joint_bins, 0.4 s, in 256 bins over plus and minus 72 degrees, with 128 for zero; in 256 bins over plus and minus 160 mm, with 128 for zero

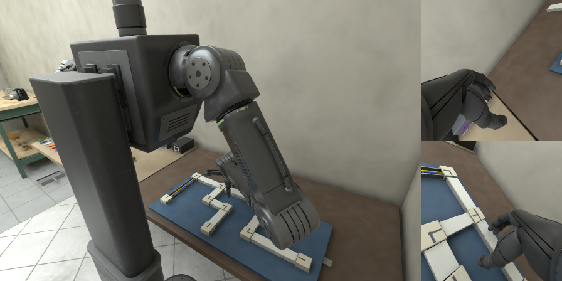R joints -9 37 -49 122 -7 -57 42, 303 -93 45, 0 1 -100, 93 37 0, 51, tips 13 8 105, 20 71 106, 5 71 105, -8 34 53, -18 33 47. L joints 8 88 -53 127 17 -31 63, 359 320 141, 0 0 -100, -97 26 0, 50, tips 13 -8 104, 20 -70 105, 6 -70 105, -8 -34 55, -18 -33 50. Torso joints 875. Base. Camera -282 -465 580, 72 56 -42, 60 -80 -5

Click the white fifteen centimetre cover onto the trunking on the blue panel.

177 141 102 100 207 157 59 160 128 128 128 128 128 128 128 128 128 128 128 130 128 128 129 128 128 128 128 128 128 128 160 128 128 128 128 128 128 128 128 128 128 128 128 128 128 128 128 128 128 128
